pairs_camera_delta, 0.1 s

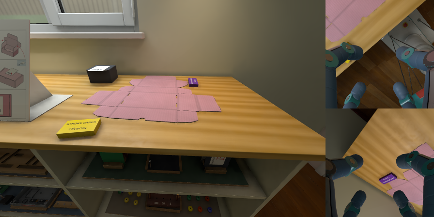R 372 -239 224, 0 63 78, -99 -11 9, 55, tips 0 -35 123, 35 0 123, 0 34 123, -34 0 123. L -28 -220 159, 0 86 51, 100 0 0, 55, tips 0 34 123, 35 0 123, 0 -34 123, -34 0 123. Base. Head 0 31. Camera 224, 0 -86 -52

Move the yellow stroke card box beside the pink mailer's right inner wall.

R: position x=+0 y=+0 z=+1 rotation rx=+0.1 ry=+0.0 rz=+0.0 grip=+1 thumb thumb_x=+0 thumb_y=+0 thumb_z=+1 index index_x=+0 index_y=+0 index_z=+0 middle middle_x=+0 middle_y=+0 middle_z=+0 ring ring_x=+0 ring_y=+0 ring_z=+0 | L: position x=+0 y=+0 z=+1 rotation rx=+0.0 ry=+0.0 rz=+0.0 grip=+1 thumb thumb_x=+0 thumb_y=+1 thumb_z=+0 index index_x=+1 index_y=+0 index_z=+0 middle middle_x=+0 middle_y=+0 middle_z=+0 ring ring_x=+0 ring_y=+0 ring_z=+0 | base forward=+1 left=-3 turn_left=+3.4 | head pan=+0.1 tilt=-0.1
